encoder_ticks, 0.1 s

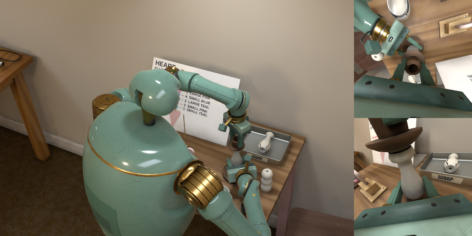R joints 28 34 -55 105 -134 17 -22, 473 -9 792, 51 81 -29, 84 -54 0, 50. L joints 93 9 -85 91 120 -115 -68, 468 -16 912, 0 0 -100, 13 99 0, 35. Torso joints 269. Base. Camera -534 -963 2290, 45 59 -67, 75 -65 -7
2363,2435,1424,3242,526,2238,1798,50,3101,2154,1078,3084,3414,744,1272,35,269,0,0,2048

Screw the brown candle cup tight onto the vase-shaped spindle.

2364,2434,1421,3239,529,2236,1798,40,3061,2147,1121,3082,3412,686,992,0,269,0,0,2048
